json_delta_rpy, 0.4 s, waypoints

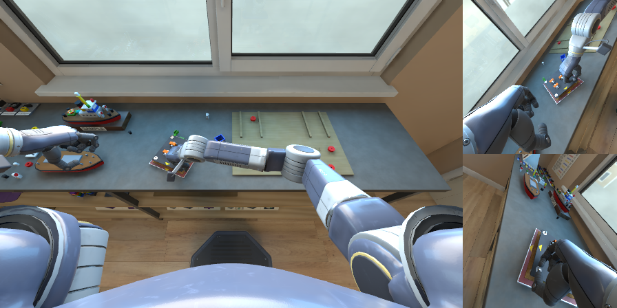R 421 216 31, 2 3 -100, 50 87 3, 3, tips 18 33 106, 19 58 108, 6 45 64, -10 42 58, -22 41 52. L 344 421 232, 0 -1 -100, -88 48 0, 21, tips 17 -22 107, 17 -72 108, 6 -43 74, -10 -40 66, -21 -39 60. Base. Head 0 57. Camera 102 2 631, 54 0 -84, 0 -100 0

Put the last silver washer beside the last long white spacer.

{"right": {"position": {"x": -0.1, "y": 0.0, "z": -1.8}, "grip": 0.07, "thumb": {"thumb_x": 0.0, "thumb_y": -3.3, "thumb_z": 0.4}, "index": {"index_x": -0.1, "index_y": 3.3, "index_z": -0.1}, "middle": {"middle_x": 0.0, "middle_y": 0.1, "middle_z": 0.0}, "ring": {"ring_x": -0.2, "ring_y": 0.2, "ring_z": -0.2}, "little": {"little_x": 0.4, "little_y": 0.0, "little_z": -0.1}}, "left": {"position": {"x": 0.0, "y": 0.1, "z": 0.0}, "rotation": {"roll": 0.1, "pitch": 0.0, "yaw": 0.0}, "grip": 0.22, "thumb": {"thumb_x": 0.3, "thumb_y": -0.3, "thumb_z": 0.1}, "index": {"index_x": 0.0, "index_y": -0.1, "index_z": 0.1}, "middle": {"middle_x": 0.0, "middle_y": 0.3, "middle_z": 0.5}, "ring": {"ring_x": 0.0, "ring_y": -0.3, "ring_z": 0.5}, "little": {"little_x": 0.3, "little_y": 0.7, "little_z": -0.8}}}
